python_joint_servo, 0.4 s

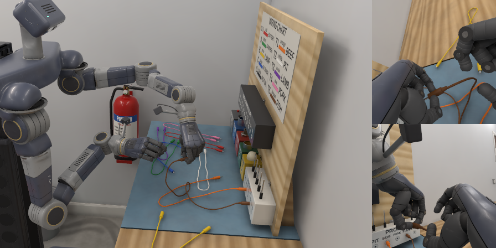R joints 19 12 -74 111 99 81 -74, 486 -83 194, 93 2 -37, 28 -68 68, 11, tips 18 28 106, 18 65 108, 6 44 74, -10 40 66, -21 39 60. L joints 11 95 -90 64 104 -58 -17, 560 -74 160, -1 4 -100, -38 92 4, 0, tips 17 -36 106, 19 -56 107, 7 -45 63, -10 -43 56, -22 -42 51. Torso joints 559. Base. Camera 541 -1130 786, 1 91 -41, 100 2 7
right.servo_j([0.337, 0.212, -1.292, 1.936, 1.735, 1.412, -1.285])
right.gripper.move(0.011)
right.move_thumb(0.018, 0.028, 0.106)
right.move_index(0.018, 0.065, 0.108)
right.move_middle(0.006, 0.044, 0.074)
right.move_ring(-0.010, 0.040, 0.066)
right.move_little(-0.021, 0.039, 0.060)
left.servo_j([0.195, 1.650, -1.575, 1.123, 1.812, -1.009, -0.297])
left.gripper.move(0.000)
left.move_thumb(0.017, -0.036, 0.106)
left.move_index(0.019, -0.056, 0.107)
left.move_middle(0.007, -0.045, 0.063)
left.move_ring(-0.010, -0.043, 0.056)
left.move_little(-0.022, -0.042, 0.051)
torso.move(0.559)
base.move(0.000, 0.000, 0.000)

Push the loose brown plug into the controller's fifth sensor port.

right.servo_j([0.345, 0.206, -1.295, 1.940, 1.731, 1.407, -1.285])
right.move_thumb(0.018, 0.029, 0.107)
right.move_middle(0.006, 0.043, 0.075)
right.move_ring(-0.010, 0.041, 0.066)
right.move_little(-0.021, 0.039, 0.059)
left.servo_j([0.194, 1.651, -1.576, 1.123, 1.811, -1.009, -0.293])
left.move_thumb(0.020, -0.050, 0.098)
left.move_index(0.022, -0.041, 0.096)
left.move_ring(-0.011, -0.042, 0.057)
left.move_little(-0.021, -0.042, 0.051)
base.move(0.047, 0.079, -0.005)
